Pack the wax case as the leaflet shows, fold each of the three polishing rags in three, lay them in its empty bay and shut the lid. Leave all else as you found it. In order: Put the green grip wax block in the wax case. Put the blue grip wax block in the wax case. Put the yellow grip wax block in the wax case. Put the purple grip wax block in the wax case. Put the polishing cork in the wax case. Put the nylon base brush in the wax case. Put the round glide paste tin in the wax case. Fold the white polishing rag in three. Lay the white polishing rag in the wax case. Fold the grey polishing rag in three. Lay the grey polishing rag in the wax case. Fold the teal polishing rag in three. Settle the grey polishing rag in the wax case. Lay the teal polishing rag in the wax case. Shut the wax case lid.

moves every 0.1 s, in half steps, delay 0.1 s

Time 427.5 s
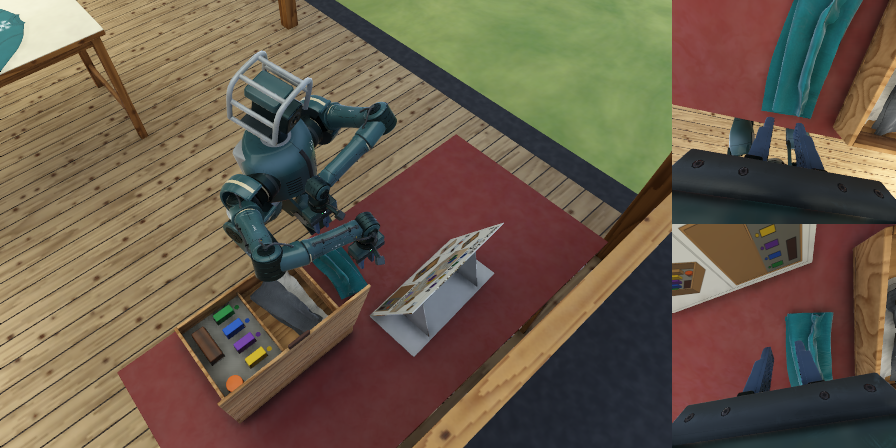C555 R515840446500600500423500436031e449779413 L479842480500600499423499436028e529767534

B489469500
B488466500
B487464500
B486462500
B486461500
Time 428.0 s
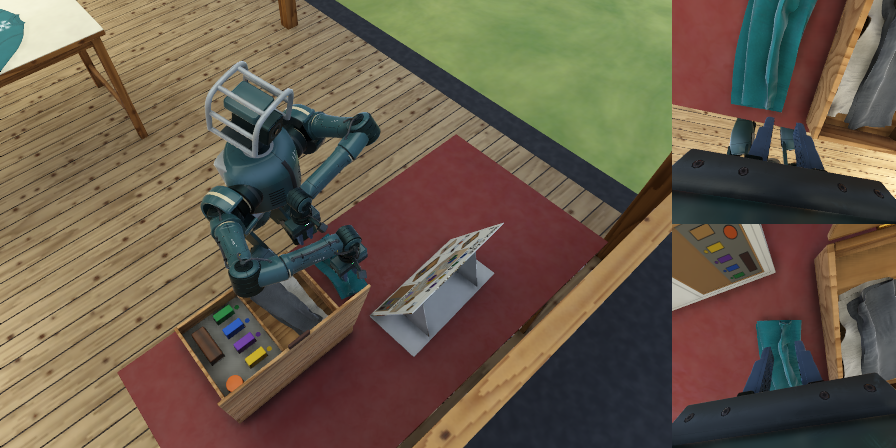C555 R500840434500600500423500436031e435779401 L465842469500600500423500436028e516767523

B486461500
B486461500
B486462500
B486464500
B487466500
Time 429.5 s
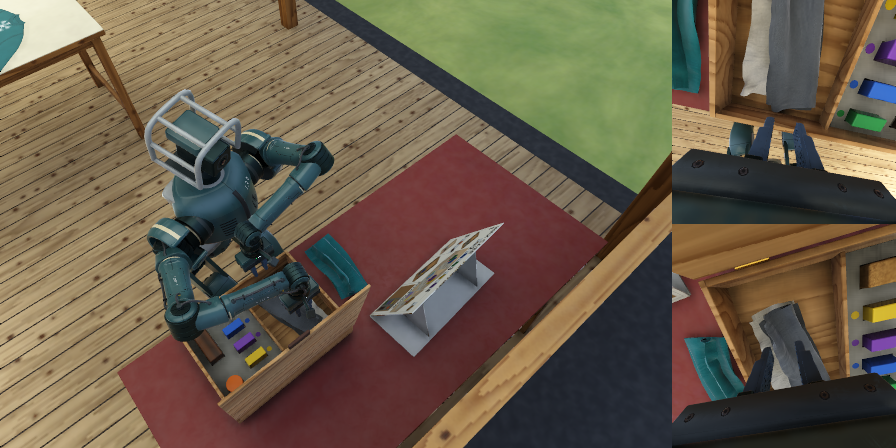C555 R466840406500600500423500436031e400779372 L431842441500600500423500436028e480767494

hold
hold
R497504501500496500503 L513500511
R496508505501494498513 L528498525500500500503
R493512508503490499500 L544498539
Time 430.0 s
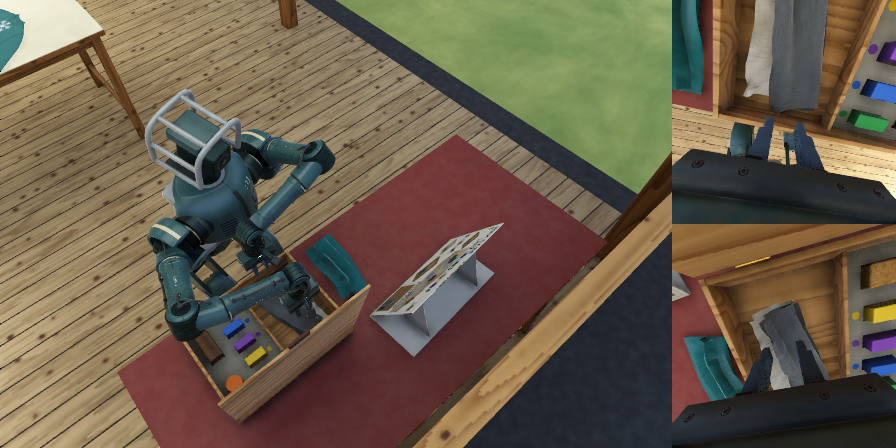C555 R466841407500600500424500435038e400779372 L433842442500600500423500436028e481767495

R490516512503486499511 L554496548
R490518512503484499500 L560496555
R490520512503486497508 L562496557
R490520512503488497500 L562496555
R488522513501488498503 L562496555503500499503
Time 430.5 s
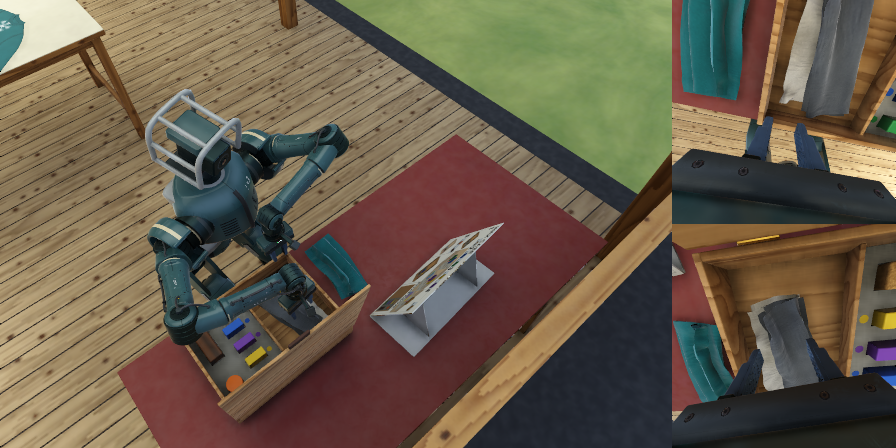C555 R464845410502600503432504426060e398782371 L448841456500600499423499436031e491767511

R485526514 L563498553
R483530515500498500504 L565502552500500500505
R483532515 L566504550
R485534514e501506498 L567504548
R485536514 L567506546
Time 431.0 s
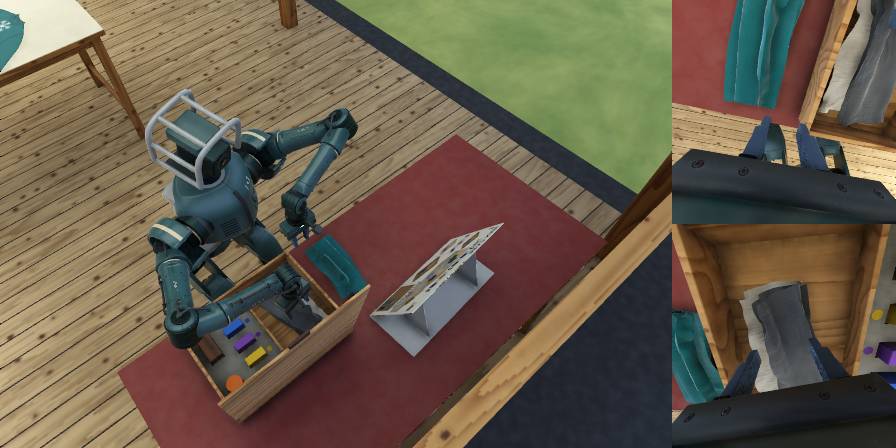C555 R460854414503600503436504424067e398785369 L467841471500600499423499436036e499771536

R488534513 L567506546
R489532509 L560506542e499514563
R494528505500500500503 L550504535
R497520501 L536502524
R500514500 L526502517
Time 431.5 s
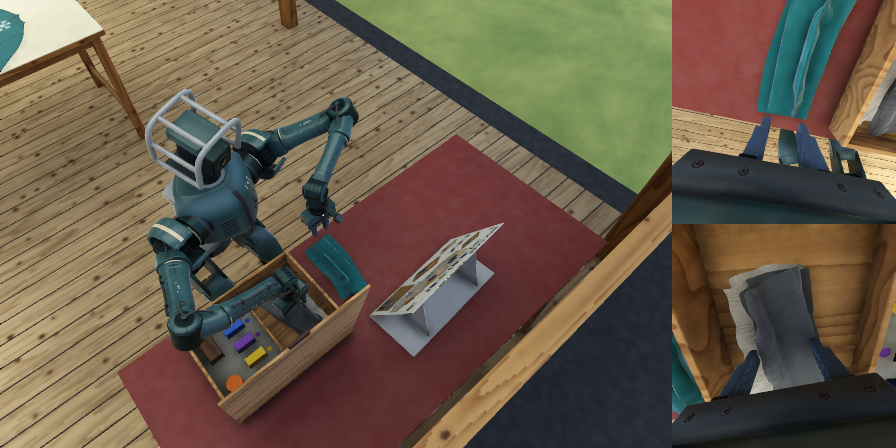C555 R457861416503600503436504424070e399788369 L481843481500600500423499436036e500776552

R500508500 L514502509
hold
R500500500500500500497
R500500500500500500509
hold
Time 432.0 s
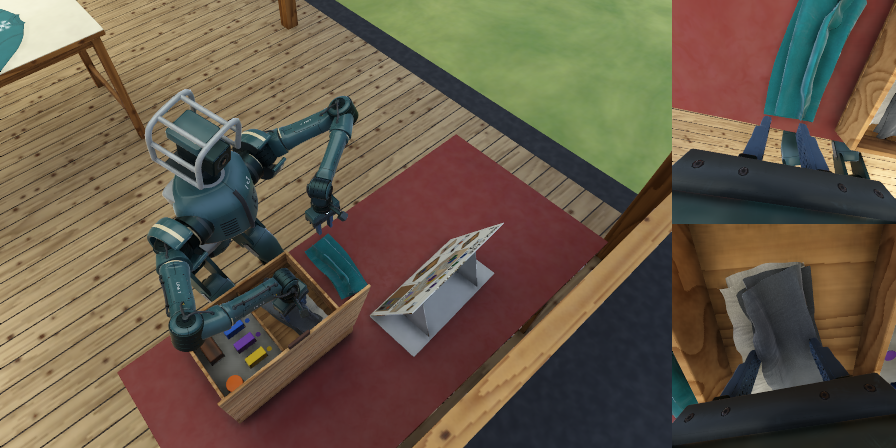C555 R457862416503600503436504424069e399789369 L483843482500600500423500436036e500777554

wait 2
R500508500
R499522497
R497528497
R498520499
R500510500
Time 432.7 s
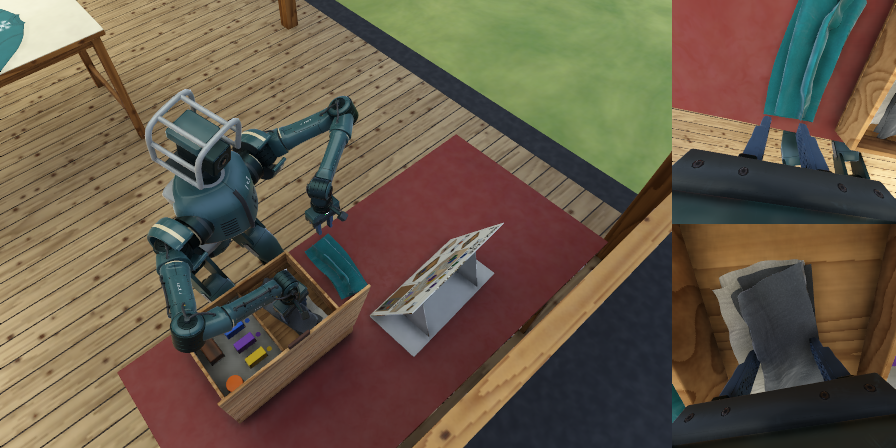C555 R457866415503600503436504424069e399791369 L483843482500600500423500436036e500776553

hold
hold
R498508499
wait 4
R498508499502500501503
hold
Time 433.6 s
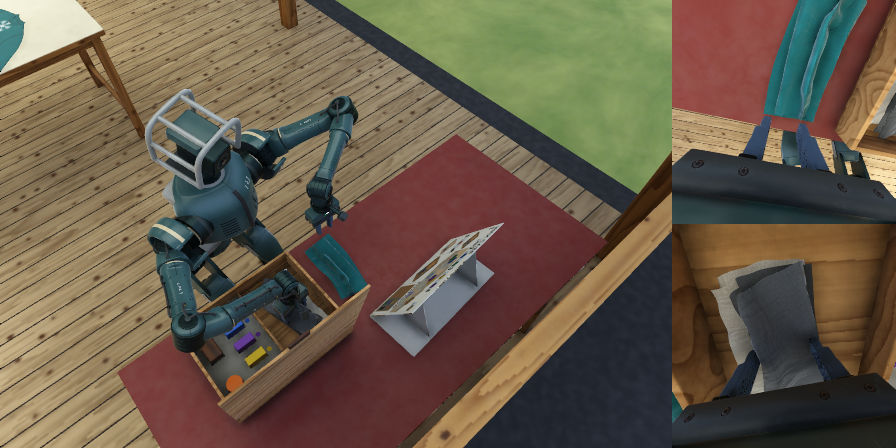C555 R457866415503600502435503424069e399791369 L482843482500600500423500436036e500776553

R497508497503500499504
hold
R495508496502500501503
R495508496
R495508496502500501503
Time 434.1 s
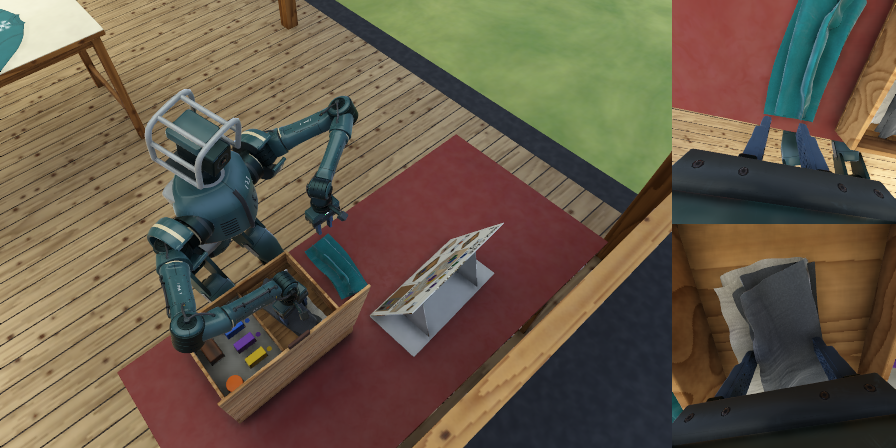C555 R457866415503600503436504424078e399791369 L482843482500600500423500436036e500776553

R495508496
R495508496500500500504
R495508496
R495508496503500499503
R495508494
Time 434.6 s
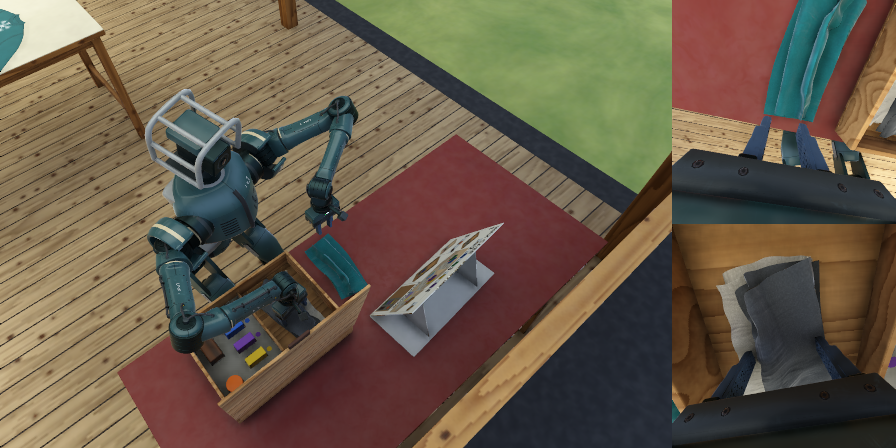C555 R456866414502600502436503424086e398791368 L482843482500600500423500436036e500776553

R497508495502500501503
R497508497
R497508497502500501503
R495508496
R495508496501500498503
